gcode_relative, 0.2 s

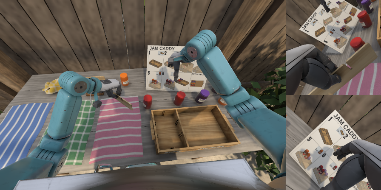R 544 -200 1033, 0 0 -100, 100 0 0, 96, tips 15 -12 123, 21 106 124, 4 106 125. L 457 102 967, 7 -7 -100, -73 67 -9, 0, tips 15 -40 124, 21 -53 125, 4 -53 125. Base. Camera 128 -6 1396, 60 -5 -80, -8 -100 0

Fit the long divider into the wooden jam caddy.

T2 G91 G1 X-22.6 Y-29.0 Z0.3 A-0.2 B-0.1 C-6.2 S0.0
